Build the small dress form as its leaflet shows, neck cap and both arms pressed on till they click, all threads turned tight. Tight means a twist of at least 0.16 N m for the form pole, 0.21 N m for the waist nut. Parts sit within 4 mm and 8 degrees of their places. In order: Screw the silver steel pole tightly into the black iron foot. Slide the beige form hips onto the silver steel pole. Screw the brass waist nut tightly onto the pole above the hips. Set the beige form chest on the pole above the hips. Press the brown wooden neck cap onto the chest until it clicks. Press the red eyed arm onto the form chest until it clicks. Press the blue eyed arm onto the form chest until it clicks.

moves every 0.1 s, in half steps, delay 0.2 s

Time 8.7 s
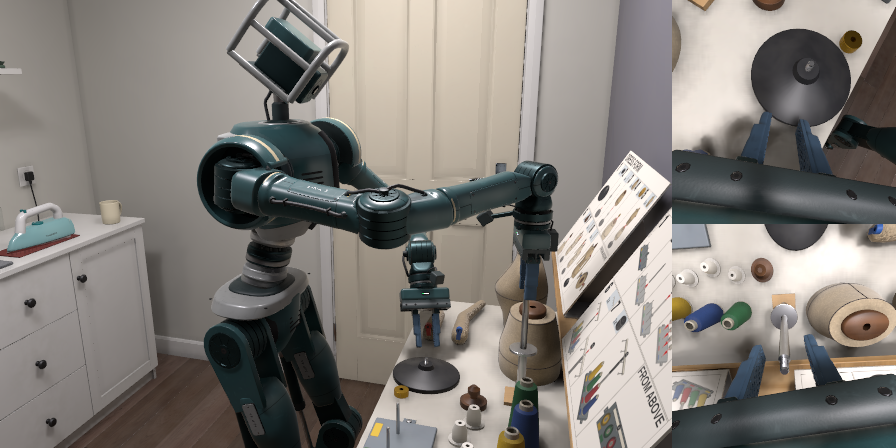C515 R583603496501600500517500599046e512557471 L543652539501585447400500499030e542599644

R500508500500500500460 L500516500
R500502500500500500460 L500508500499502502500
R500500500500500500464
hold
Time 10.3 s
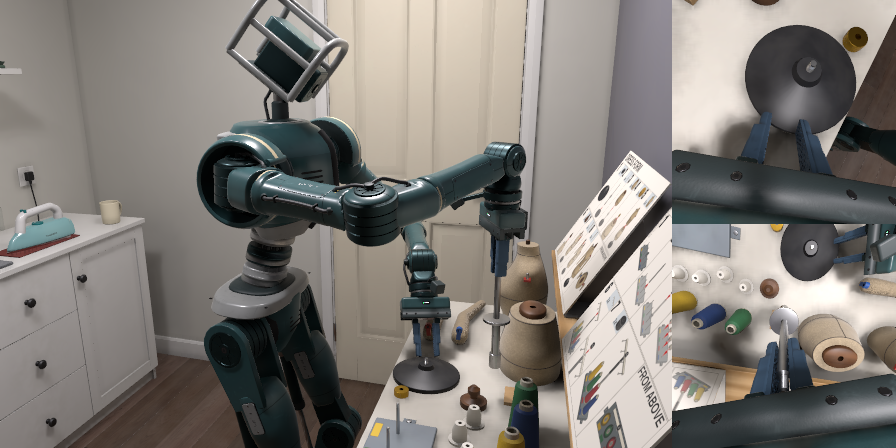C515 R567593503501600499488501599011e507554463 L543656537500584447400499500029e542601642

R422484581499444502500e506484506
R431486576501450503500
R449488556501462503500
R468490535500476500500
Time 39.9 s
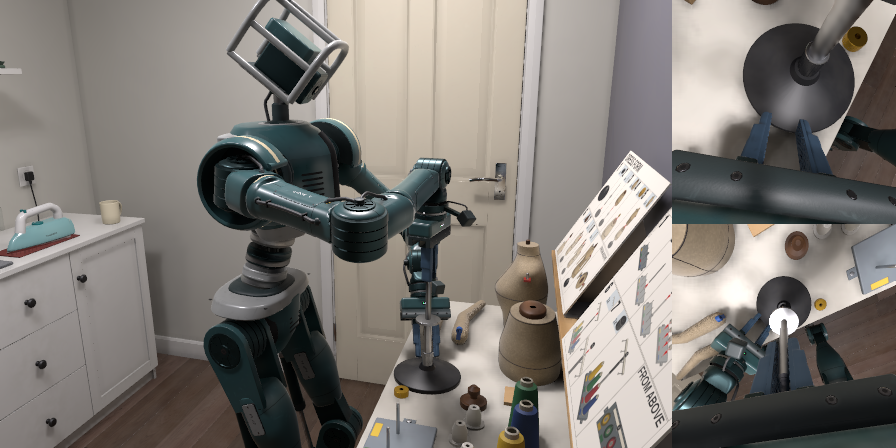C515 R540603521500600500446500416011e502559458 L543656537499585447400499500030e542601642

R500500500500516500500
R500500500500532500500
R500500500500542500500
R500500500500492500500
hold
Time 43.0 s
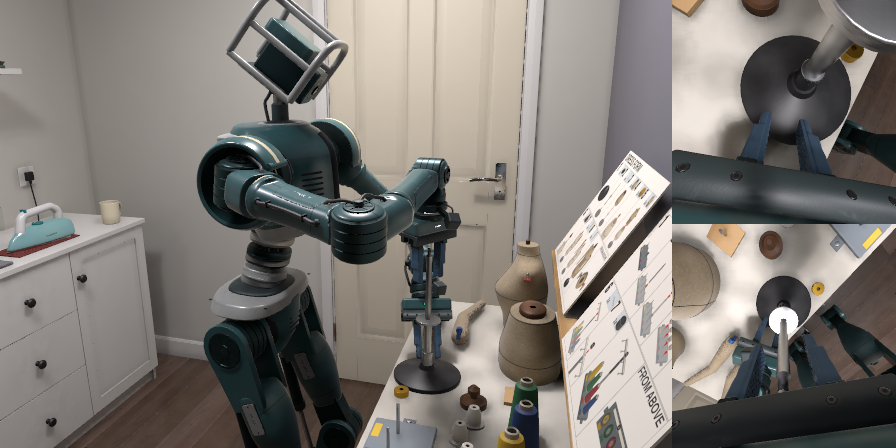C515 R540603521501600500417501444046e502559458 L543655533499584447400499500030e543602638

R503498499
R503490499
R501478498
R501456498e504466500 L501506498
R498440499500498500500e504444500 L501498503
R495434502500486500500e503442499 L501478512e498496504
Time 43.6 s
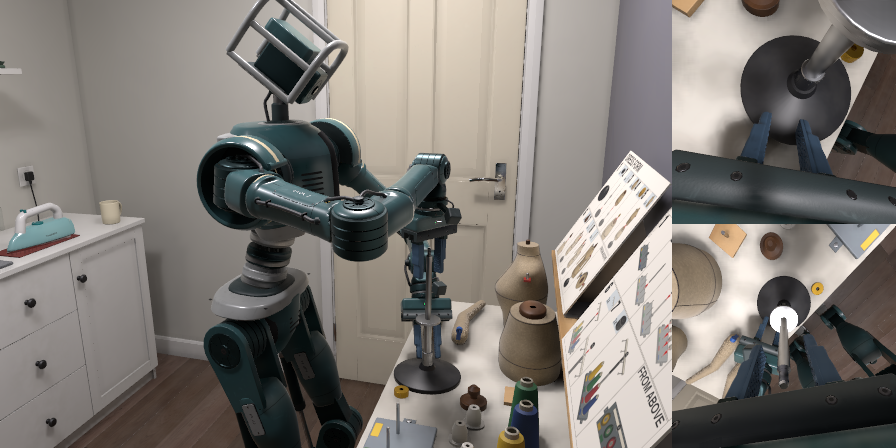C515 R540599521501600500417500444046e502558458 L543655533499584447400499500030e543602638

R485442506500470500500e498444499 L504456522500498500500e508480523
R474466506500448500500e492458493 L517438532504488502500e515472526
R467490502500428500500e488482489 L534426530507474504540e520468518
R461512492500412500500 L558420518512456507540
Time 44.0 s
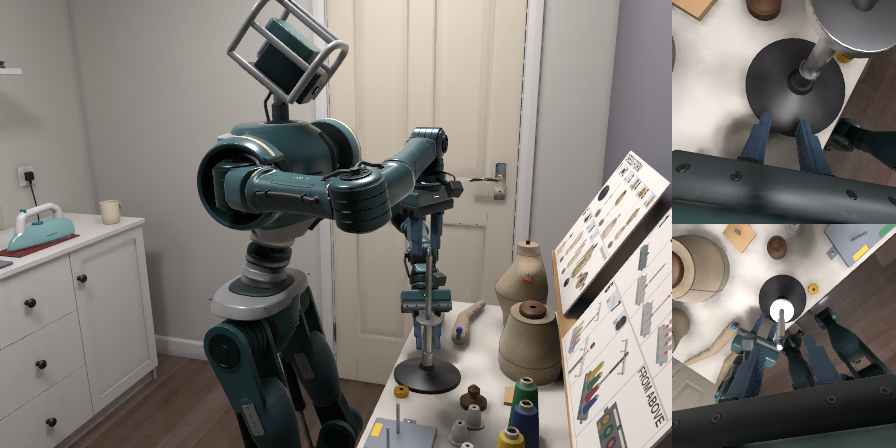C515 R538587522501600500426501433046e502547458 L543649537500585447400499499030e543600641

R460526485502404501500 L580418507518440510540
R463534480502402501500 L595420492518430510540
R468538476500404500500 L603424483514424508540
R470540472500402500500 L609432475511422504540
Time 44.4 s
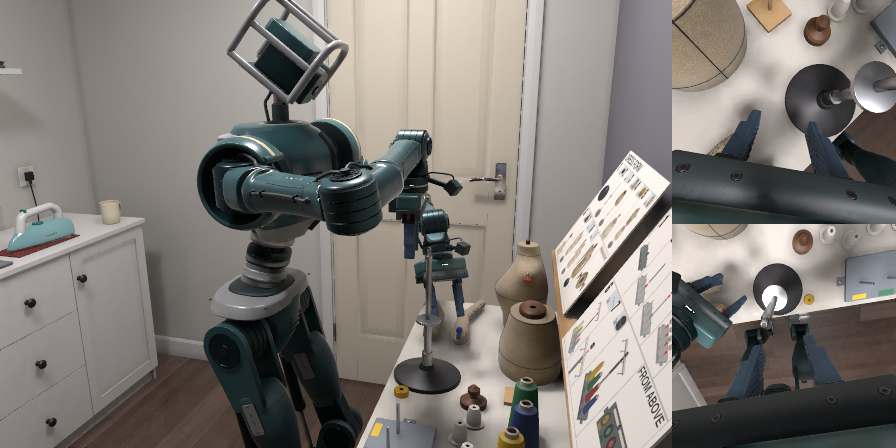C515 R530590520501600500481501402046e499547454 L557632540512590457407495464057e548594640

R472540471500400500500 L611442472509424500500
R474542472500402500500 L607454471506428497500
R479542472500402500500e464520478 L600462475506434494500
R480544473500402500500e462516477 L574476481503452495500
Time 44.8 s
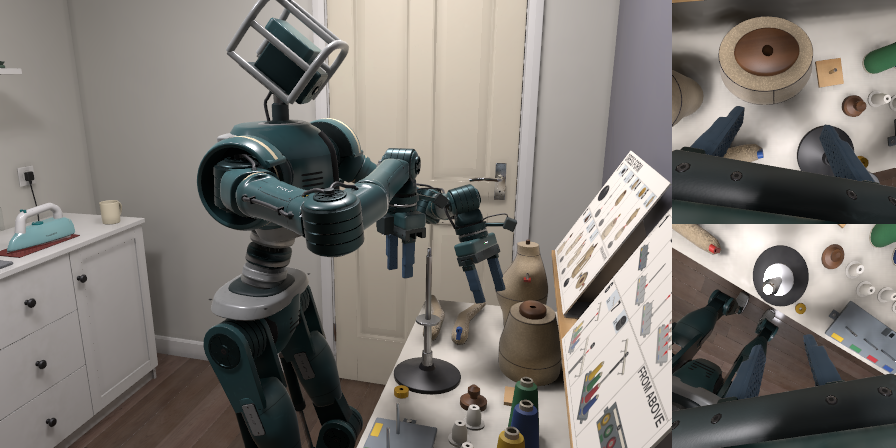C515 R524598514501600500551500414046e492553449 L579618535527593476440497420093e555589623

R480546473502402501500e461516479 L547488489500470496500
R482546474502400501500 L525496495500486496500
R486546476501402498500
R488548475501400498500
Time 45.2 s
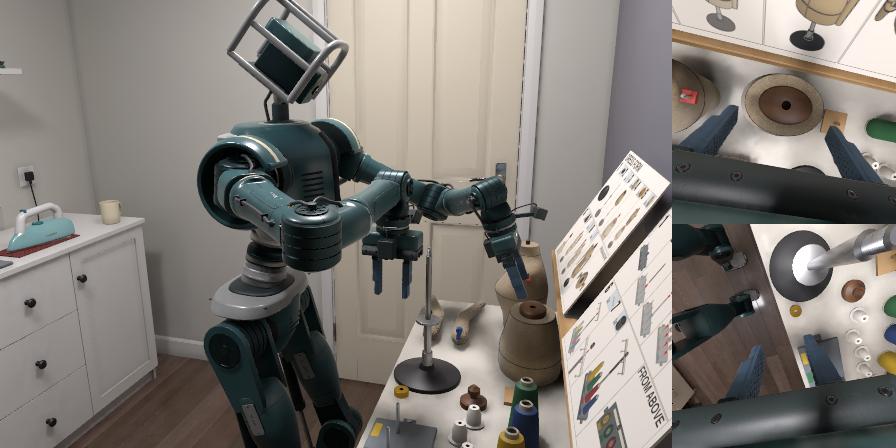C515 R519608509500600500594500467046e484557444 L593613532536593488468500405102e558583610

R491552479500400500500
R494552481500402500500
R497552485501402498500e484508496
R499554488501400498500
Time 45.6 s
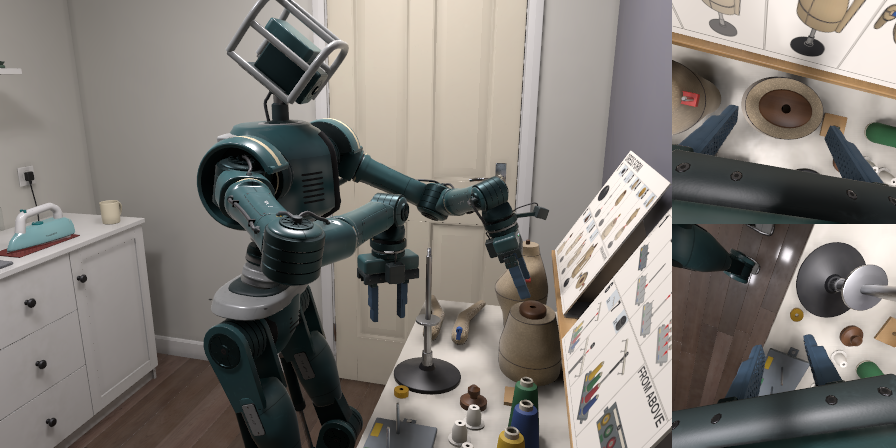C515 R517618504500600500593500537046e477561441 L594613532536592488468500405102e558583610

R503554490500400500500
R507554495500402500500
R511554501503402499500
R513552505503400499500
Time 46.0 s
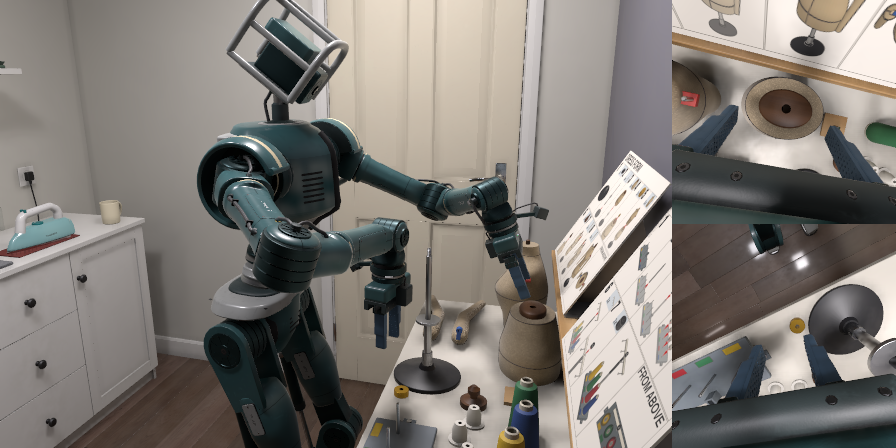C515 R517629501500600500546500589046e475563441 L594613532537592488468500405102e558583610

R518550510500402500500
R518546512500408500500e533506515
R517538514501420498500e531500514
R515526510501440498500e523502512
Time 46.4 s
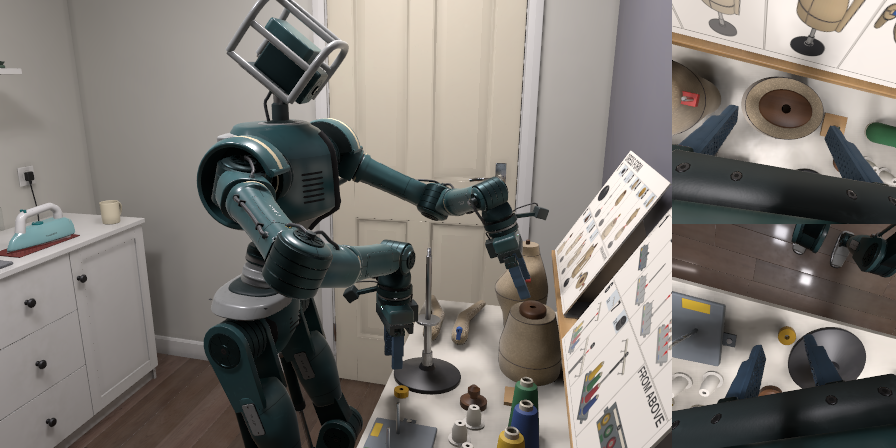C515 R521641503500600500477500597046e478567443 L594613532537592488468500405102e558583610

R510516507500464500500
R504508505500482500500
R502502501
hold
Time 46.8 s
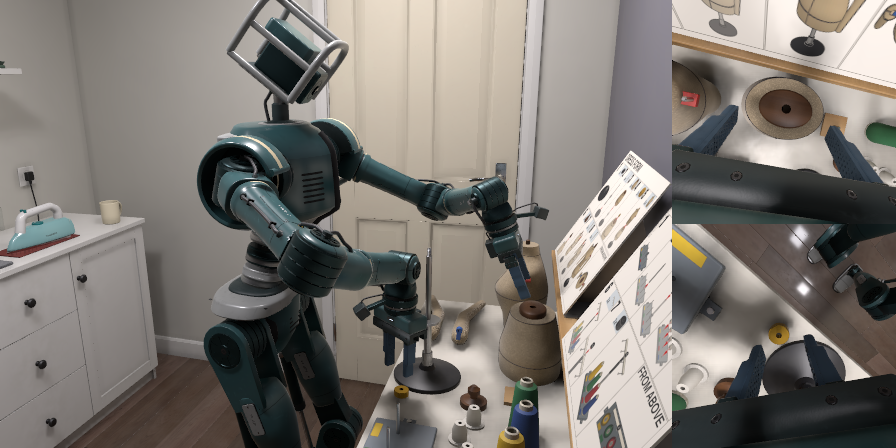C515 R523646505499600500442500582046e484567446 L594613532537592488468500405102e558583610

hold
R505516496 L507516495
R509534491500502500500 L515534490
R508552493 L520550488
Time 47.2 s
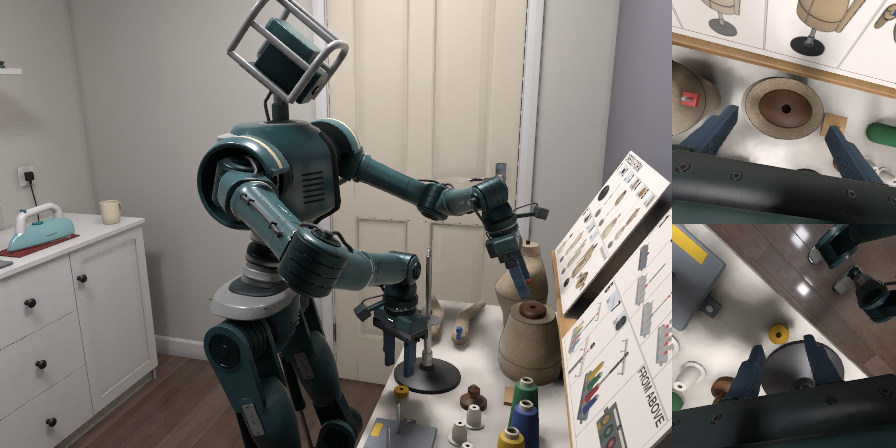C515 R524647504500600500442500581046e484568446 L594614531537592488468500405102e558583609

R505558496 L521552491
R501546498 L515540494
R500526500 L509524496500500500500
R500510500
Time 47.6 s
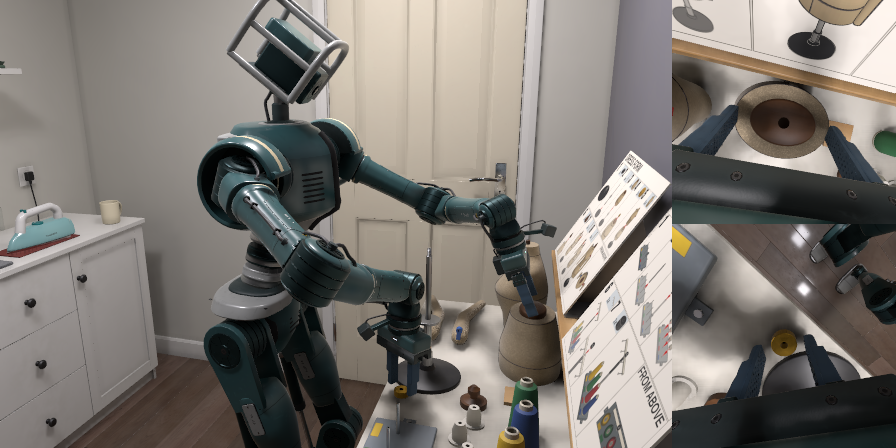C515 R525657503499600500442500582046e485572448 L598623530536592488468500405102e557585608

L502504501
hold
R500500500501500498476 L500500500500500500466
hold
hold
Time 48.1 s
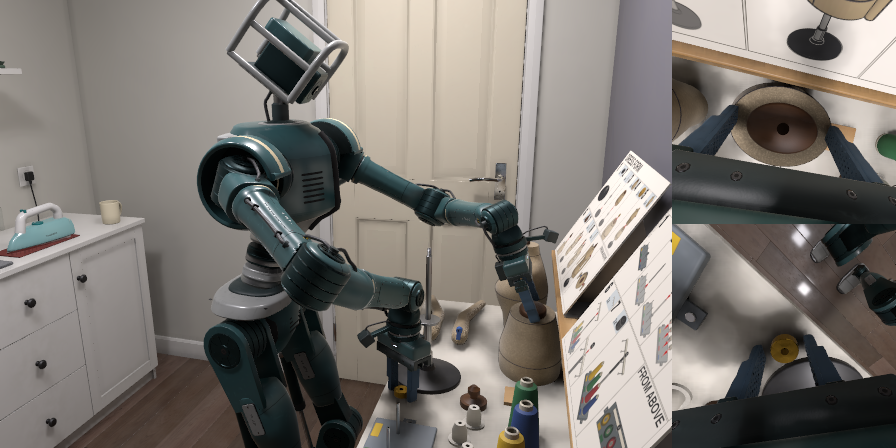C515 R525659503500600500442500582046e485574448 L599625529536592488468500405102e556586607

hold
hold
hold
R500500500500500500492
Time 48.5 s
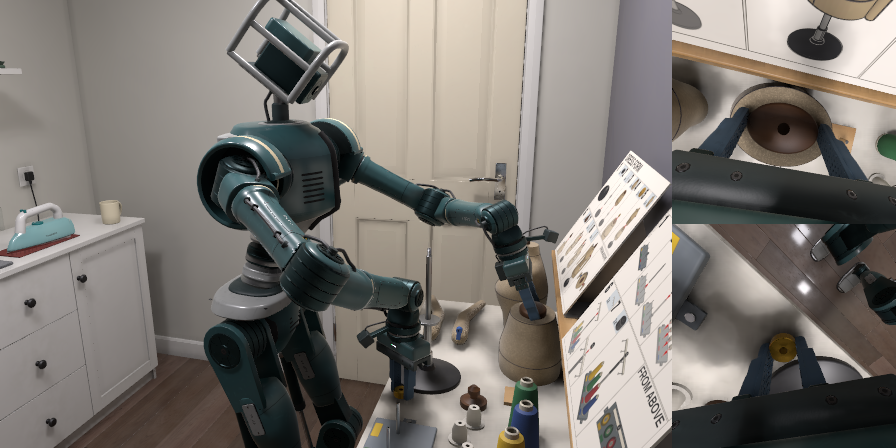C515 R525659503500600500442500582027e484574448 L599625529536592488468500405079e556586607

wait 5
R500488500 L498498504
R500474500 L494492503
R499450497500502500500 L483476507
R496430495500504500500 L473460508
R492412486504508497500 L459436508
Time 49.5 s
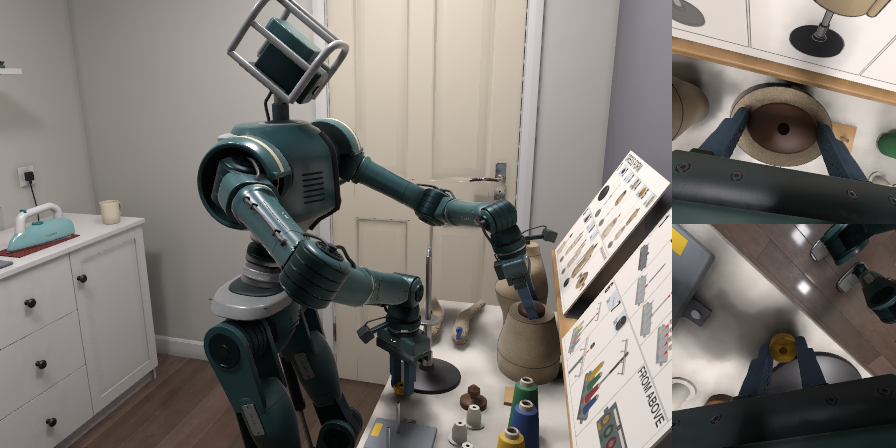C515 R525655503500600500442500582027e484572448 L598625530536593488468500405079e556586608

R483400477508516498500 L448416504e516468504
R475394466511524497500 L444398499500498500500e529434502
R472390460514528496500 L443390496e533410498
R475386457516530495500 L447380494500498500500e532390492
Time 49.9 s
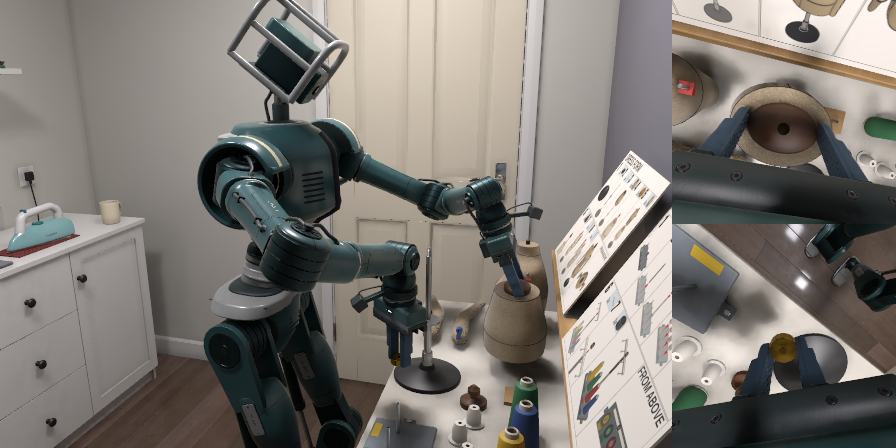C515 R522636500502600504450497586027e478564442 L588610531536592488468500405079e558583609

R480384462516530495500 L450378491500496500500e525374488
R485380465518530496500 L453374490e517358486
R490378467517530498500 L452376488500496500500e501356485
R495378472519530499500 L450384487e488364484
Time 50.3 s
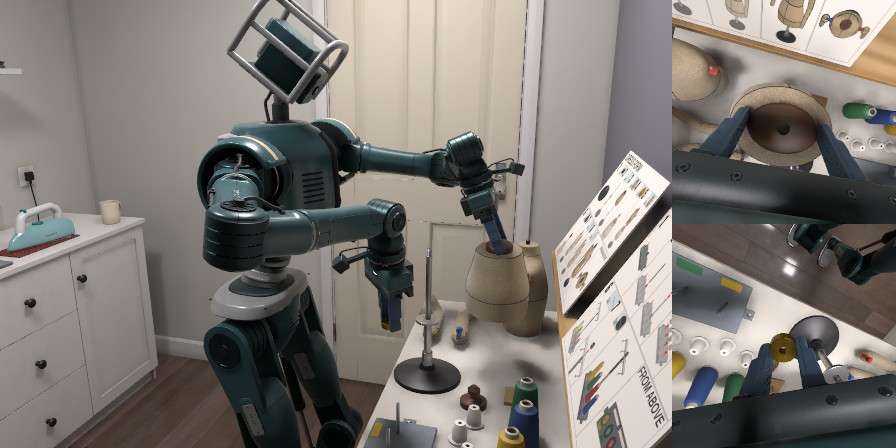C515 R517611491509599515469489594027e458553435 L577586530536592489470501405079e564561608

R501376473519532499500 L450392484e476372485
R504376475521530500500 L450408487500498500500e469390486
R507376479520530502500 L451422485498496499500e467408485
R510384482518528501500 L457442488e472436485
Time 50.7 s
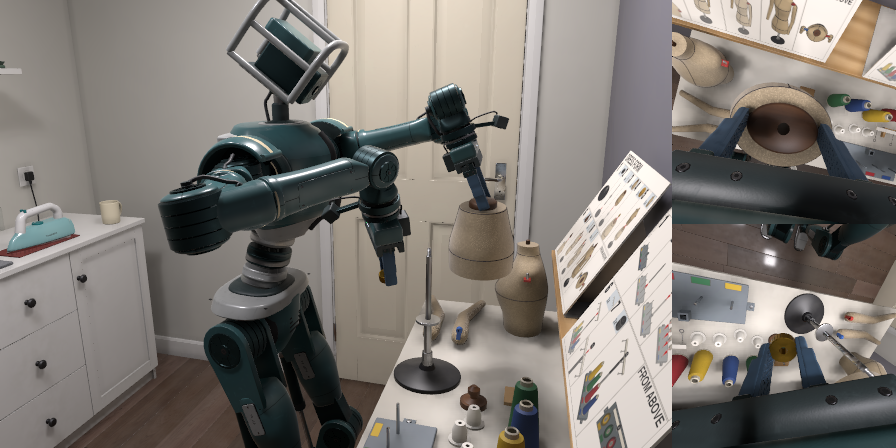C515 R516585485515595526491475596027e445547434 L567563527536593490471501404079e563533605

R512394486517524502500 L457452491e474446486
R509422491512518502500 L449460488e472450485
R506450494509512500500 L441464486500498500500e470454479
R502478496 L435478485e466456479
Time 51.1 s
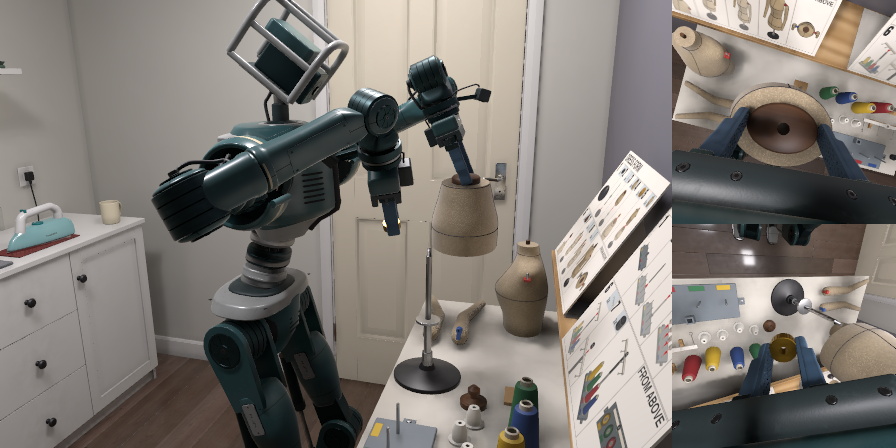C515 R518562482519592535508463592027e444542435 L557551524537592490473500404079e556517602

L437488486e467460482
L450498491
L471502495
L488502498
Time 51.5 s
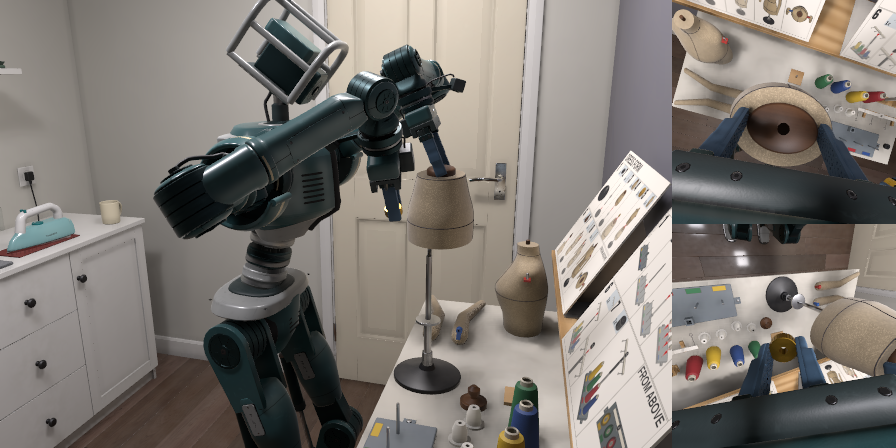C515 R518557481521591537512460591027e445541435 L544547521537592490474500403079e550508598

hold
hold
L497498501
L497502501
L497506501
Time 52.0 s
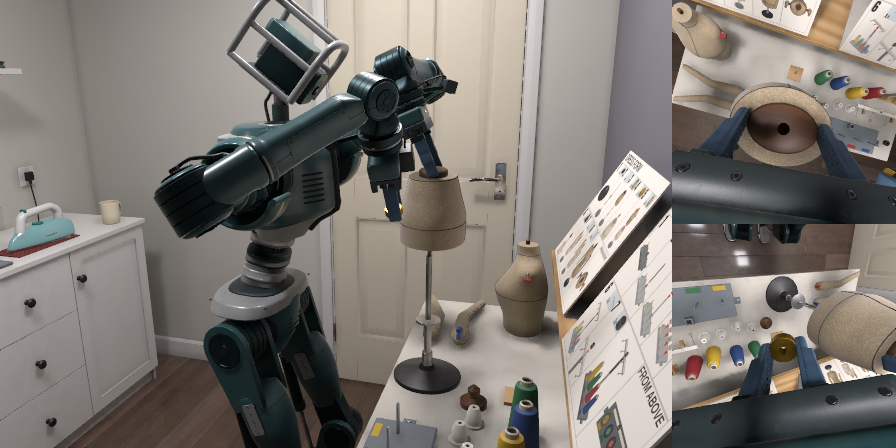C515 R518557482521591537512460591027e445541435 L541548521537592490474500403079e548507596

L496508500
L495508502
L495508502
L496510503
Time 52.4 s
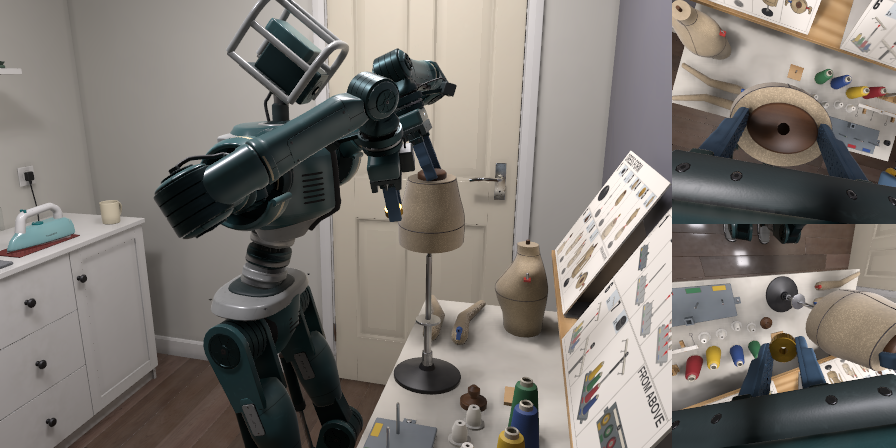C515 R518557481521591537512460591027e445541435 L540549521537592490474500403079e549507596

L495510502
L497510501
L498510499
L500510500
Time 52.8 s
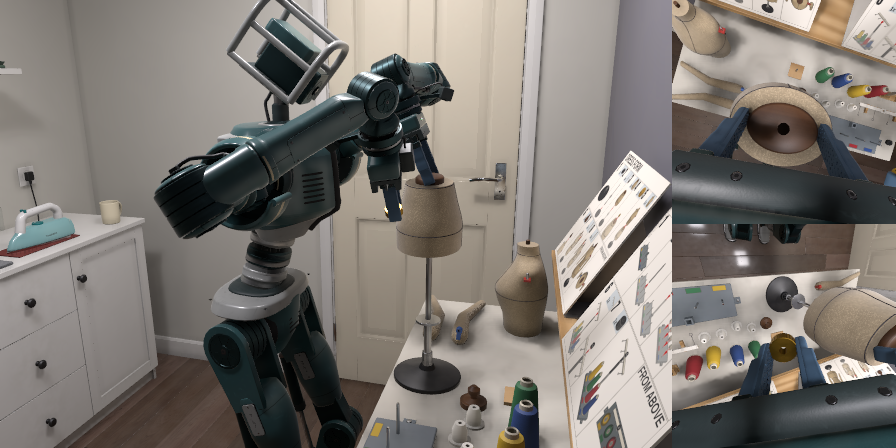C515 R518557481521591537512460591027e445541435 L540551521537592490474500403079e549508596

L499510502
L499508502
L500506500
hold
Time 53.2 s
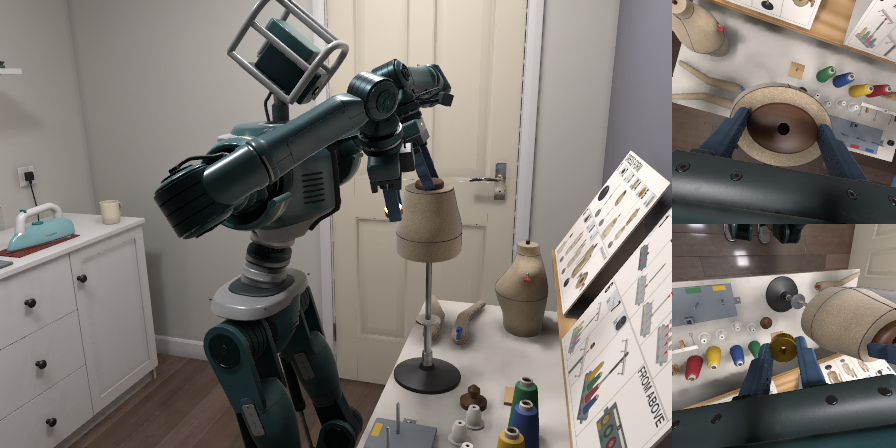C515 R518557481521591537512460591027e445541435 L540554521537592491474500403079e549509596

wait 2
L497500501
L497504501500502500500
L500514500
L500524500
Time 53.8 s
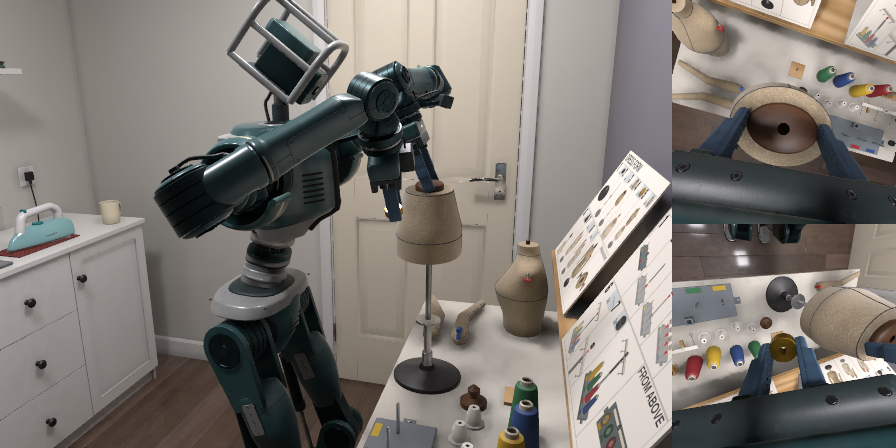C515 R518557481521591537512460591027e445541435 L540555521537592491474500403079e550509596

L499540502
L499556502499502502500
L500568500
L499574502
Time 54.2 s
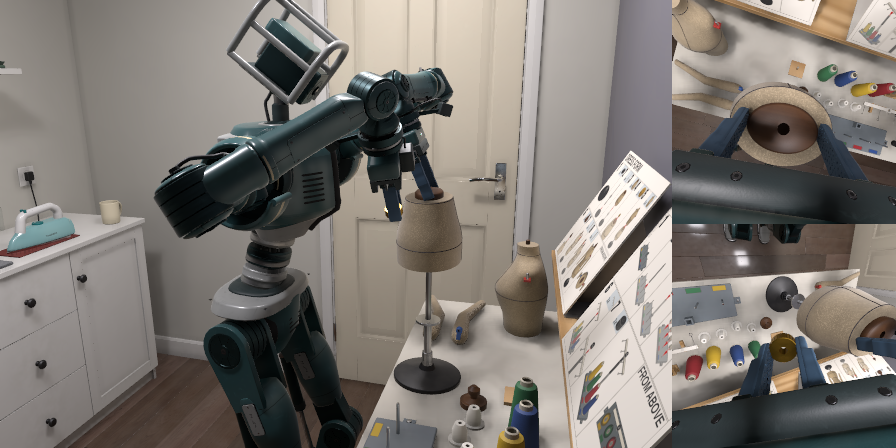C515 R518557482521591537512460591027e445541435 L540560521537592490473501404079e551511595

L497578501
L497578501
L496572500
L496566500
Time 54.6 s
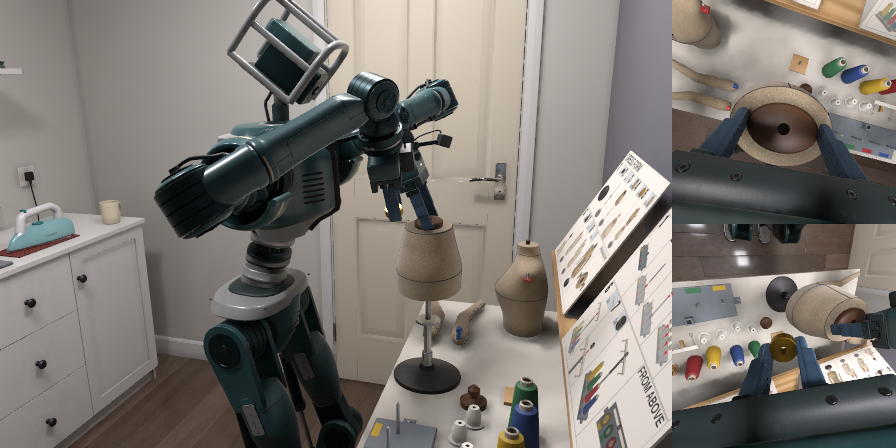C515 R518557481521591537512460591027e445541435 L540575522537592489473500404079e554518594

L496552500
L495534502
L495518502
L495510502
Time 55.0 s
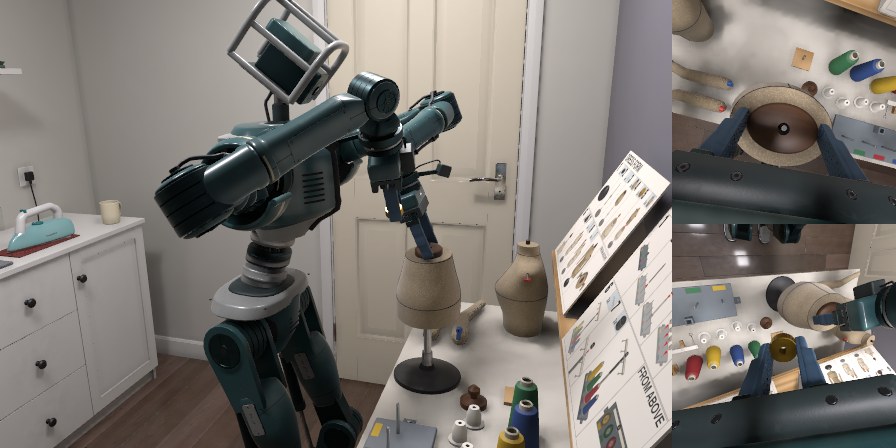C515 R518558481521591537512460591027e445541435 L540589521537592490473500404079e556524592

hold
hold
L500498500500500500500
hold
hold
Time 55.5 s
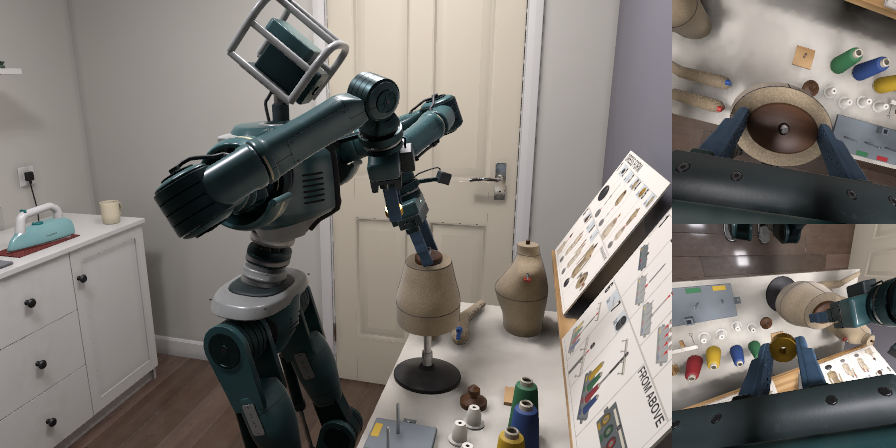C515 R518558481521591537512460591027e445541435 L540592521537592489473500404079e556525591

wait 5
L500498500500500500523
L500500500
hold
hold
hold
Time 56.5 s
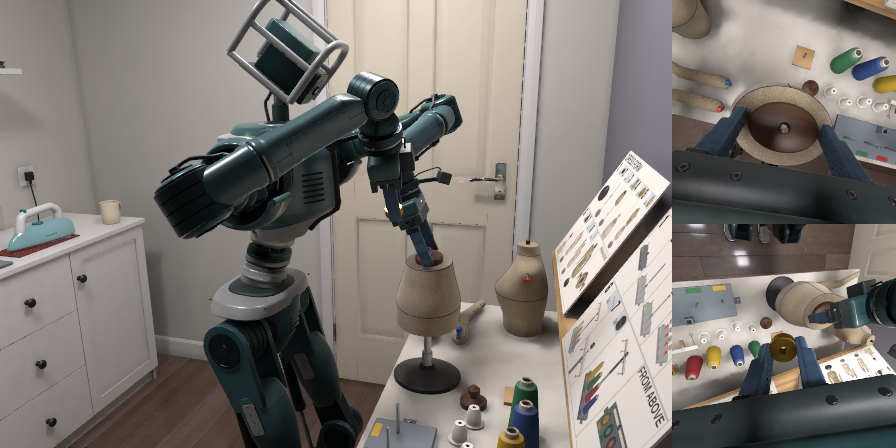C515 R518557481521591537512460591027e445541435 L540592521537592489473500404089e556525591

hold
hold
L496494500
L489486503
R503502506497496501500 L492474511502502501500
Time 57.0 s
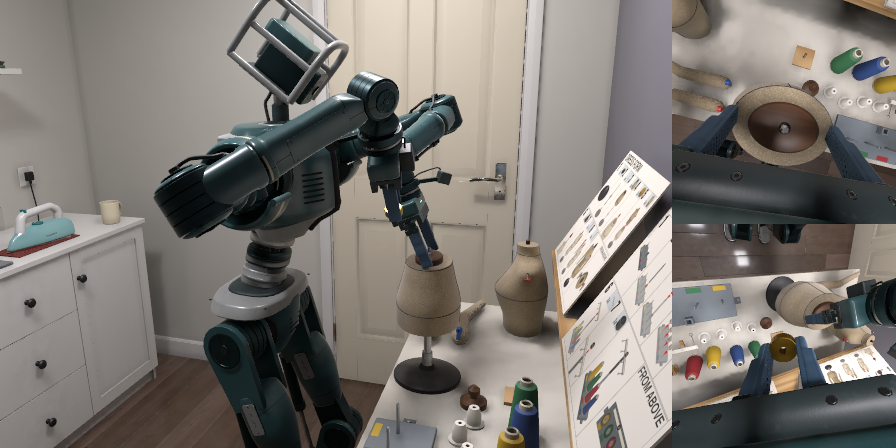C515 R518557482521591537512460591027e445541435 L540592521537592489473500404102e556526591

R509508516494490499500 L504464522502504501478
R521518537488480498500 L524462540499504502500
R532526558479468497500 L545470559499506502500
R541534579471456498500 L569480574500508500500
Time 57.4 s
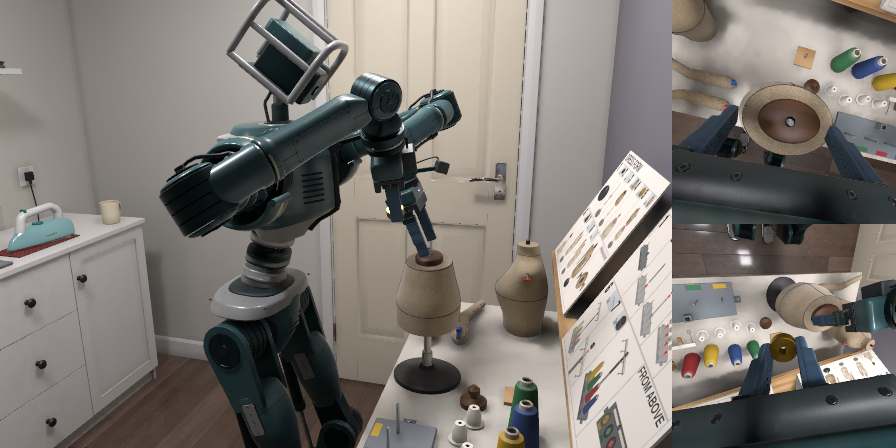C515 R519559484520592535507463593027e447540435 L540586525536593489471500404097e556523594

R549540590469450499500e624468531 L582492583502510501500
R551544594470448502500 L588502584502512501500
R551544591471446503500 L591506584502512501500
R545546584475448505500 L591510584502510501500
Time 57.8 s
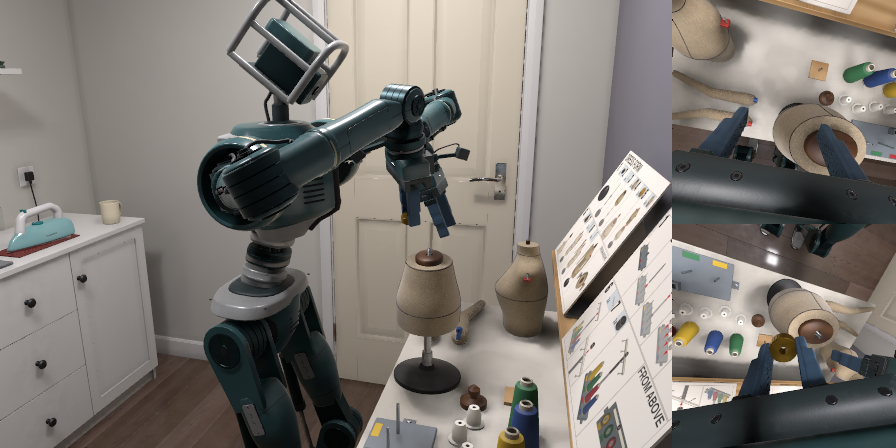C515 R530567503510598518472486595027e475534441 L557582542535593486464500407080e561525621

R541546575477452505500 L592516582502510501500
R532538558481462506500 L591522579502512501500e482530597
R520528538486476504500 L593524576500512500500e477528583
R510514519495488502500 L592526573500512500500
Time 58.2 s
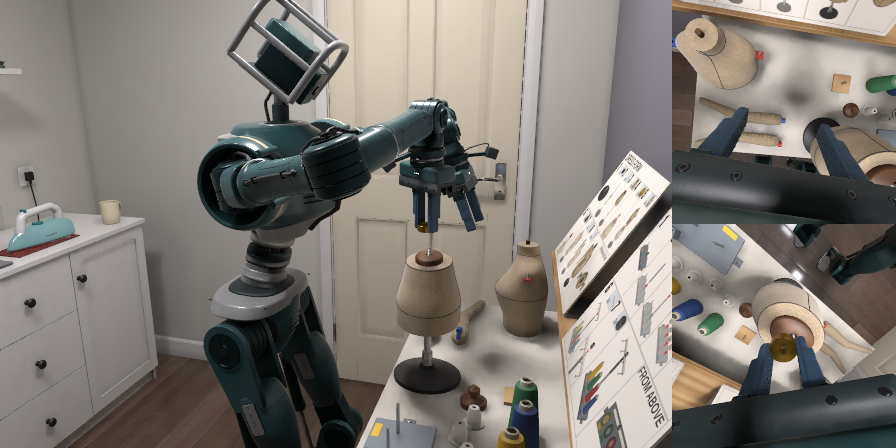C515 R538576517502600504444498583027e493533452 L574585558533593485458500409080e560530639

R503504506 L591528572502510501500
L586530567502510501500
R500500500500500500500 L578530561500510500500
L563524548501508498500
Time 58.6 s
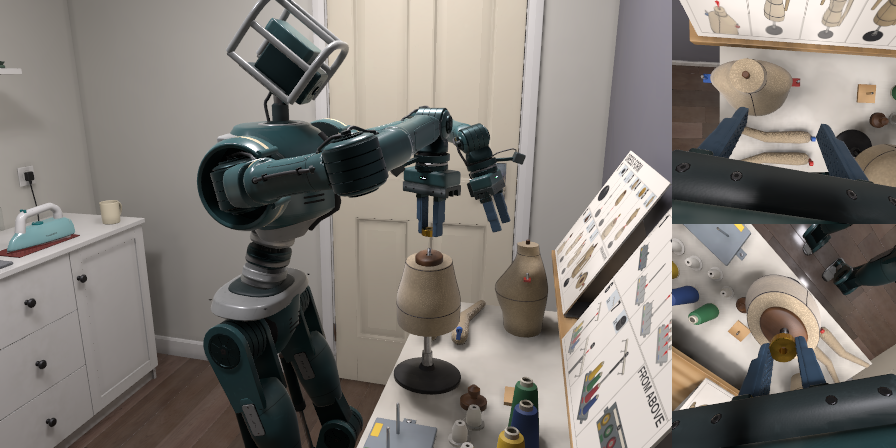C515 R540579521501600499437501578027e500533459 L593590573531594482451500413080e556537654

L542516532501506498500
L522508514
L509502505
hold
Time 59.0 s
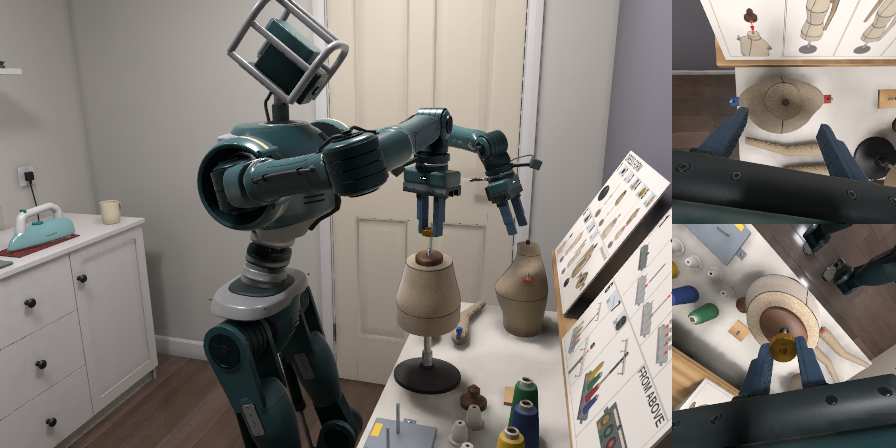C515 R540579521501600499437501578027e501533459 L605595583530593481446500416080e553541660

hold
R500504500 L507516492
R500510500 L513534484
R502522501 L518552483500498500500e515512476
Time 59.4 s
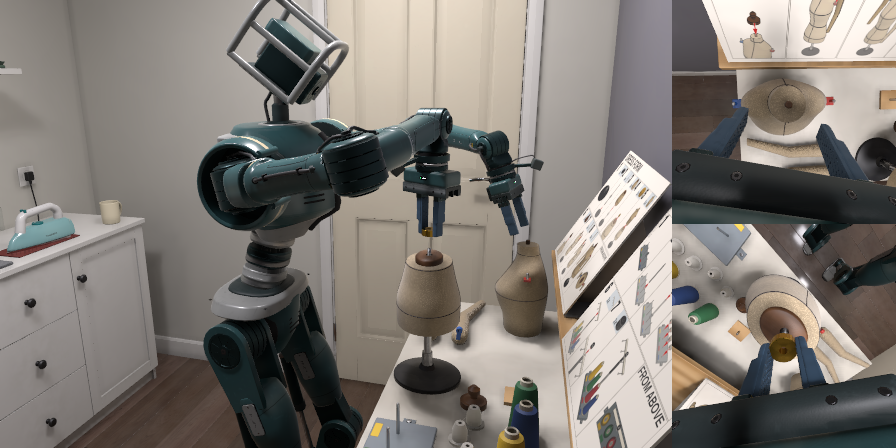C515 R540579521501600499437501578027e501533459 L606595583530593481446500416080e553541660

R502530501 L520558484e515514476
R500530500 L515546490e510512482
R500526500e499508497 L507528495500500500460
R500522500 L504510497
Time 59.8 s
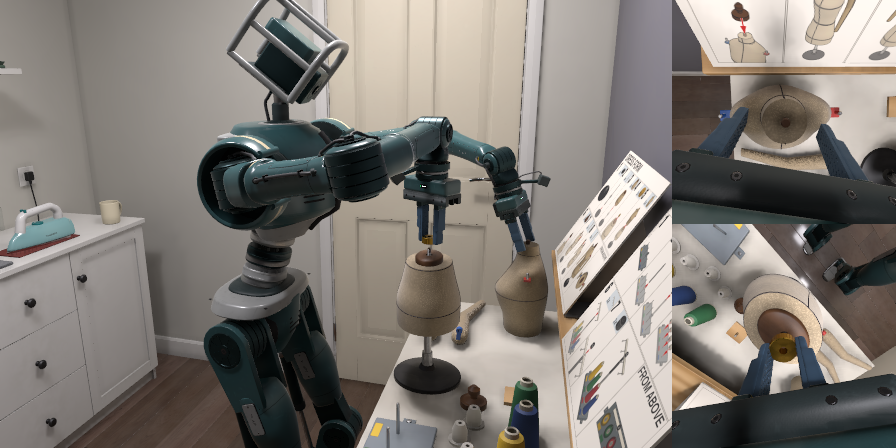C515 R540583521501600499437501578027e501535458 L610606579530593481447500415080e556544655

R500520500
R500524500
R500526500
hold
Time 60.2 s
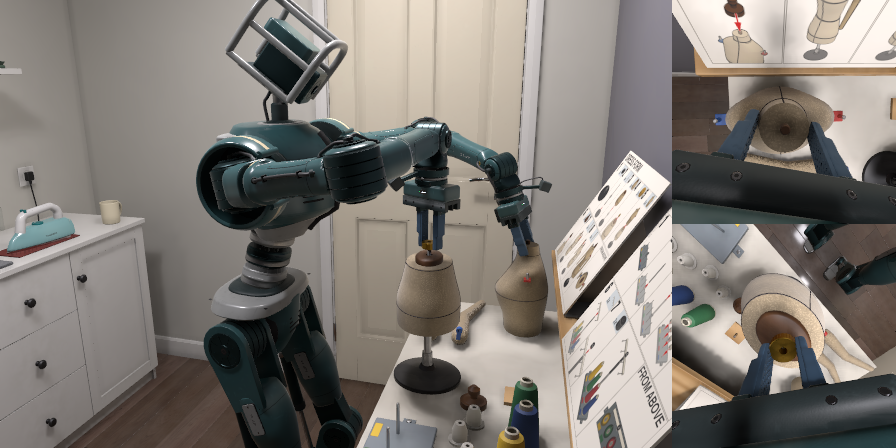C515 R540586521502600499437501578027e501536458 L610608579530593481447500415055e557544654

hold
hold
R500516500
R500508500
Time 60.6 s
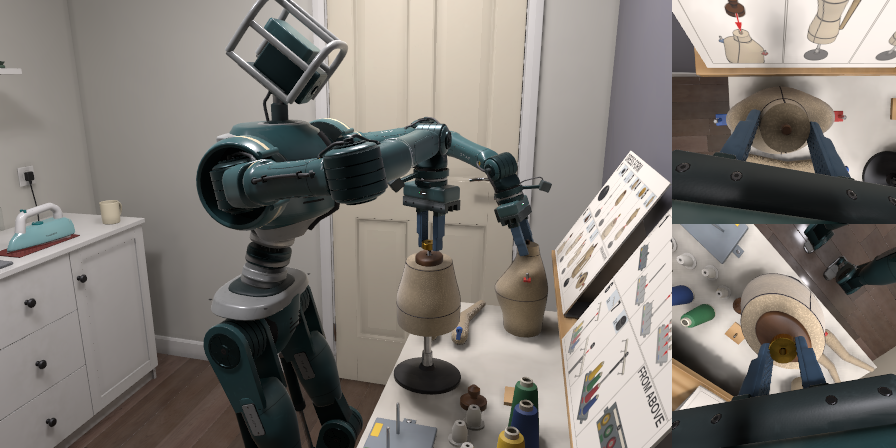C515 R540586521502600499437501578027e501536458 L610608579530593481447500415054e557544654

R500500500
R499494502 L500502500
hold
R501500503
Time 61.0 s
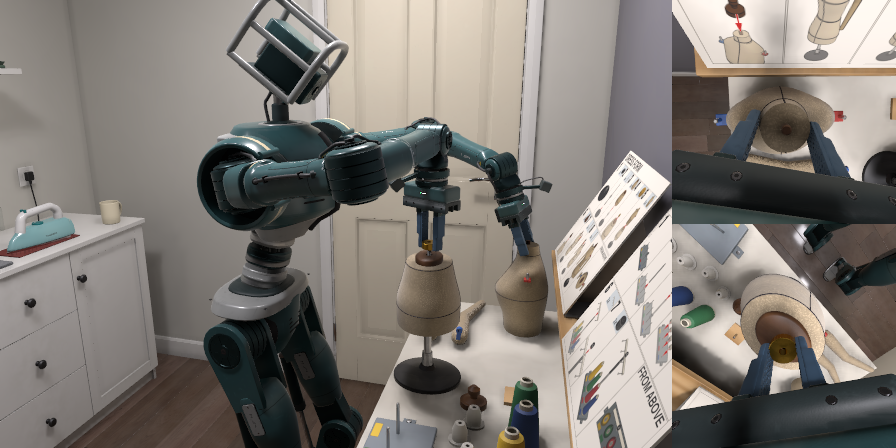C515 R540586521501600499437501578027e501536458 L610608579530593481447500415054e557544654

R502510501
R500516500
R500516500
R500512500
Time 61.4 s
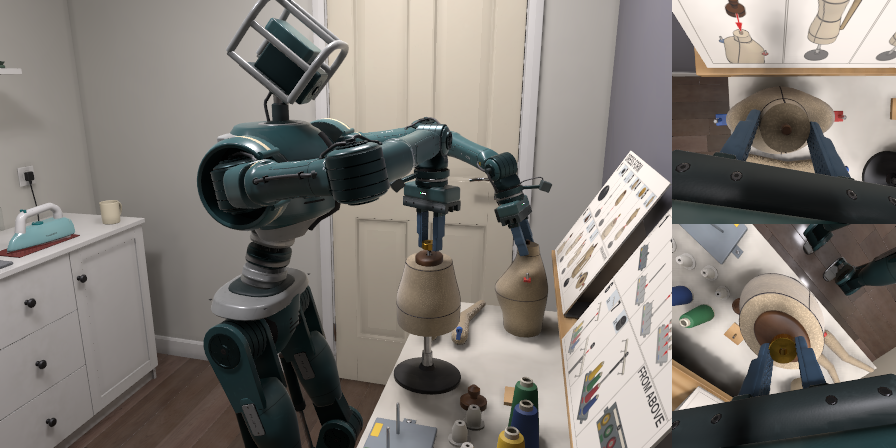C515 R540587522501600499437501578027e501536458 L610608579530593481447500415054e557544654

R500506500
hold
hold
R500502500500548500504
R501502498500596500500
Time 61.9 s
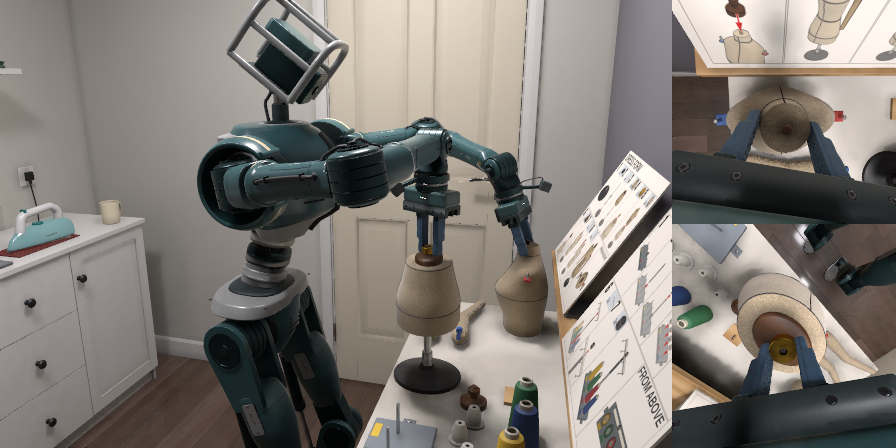C515 R541589522501600499437501578027e501538458 L610608579530593481447500415054e557544654

R501502498500618500500e496484500
R499502497498620499500
R499502497498622499500
R499502497497620501500
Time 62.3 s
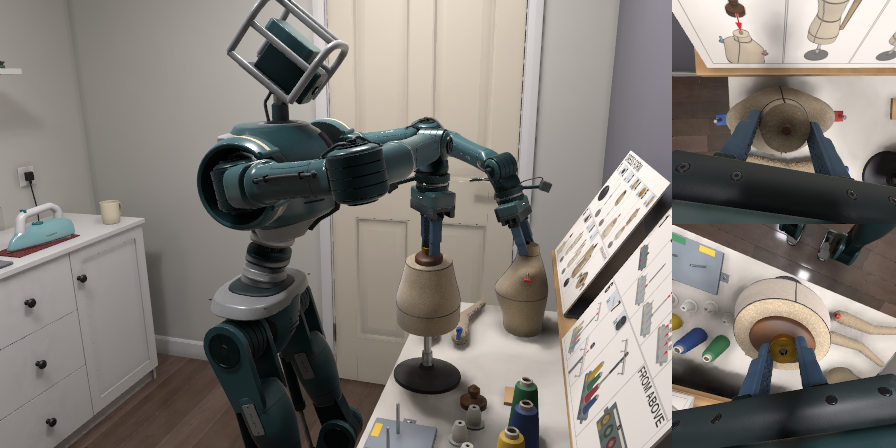C515 R541589521501600499486501599027e501536458 L610608579530593481447500415054e557544654

R498502499497618501500e500484504
R498502499497618501500
R498502499497620501500
R498502499497620501500e497480505
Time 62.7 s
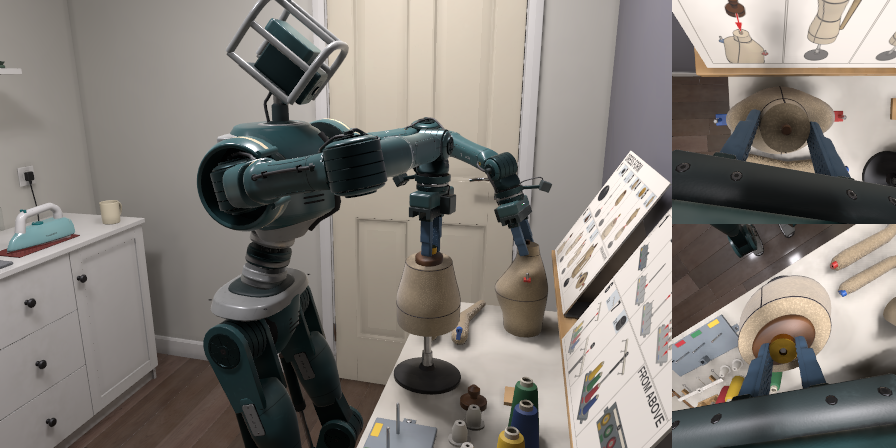C515 R541589521500600499567501575027e500533459 L610608579530593481447500415054e557544654

R500502500497620501500
R500502500497620501500
R500502500497618501500
R500502500497620501500e497478505
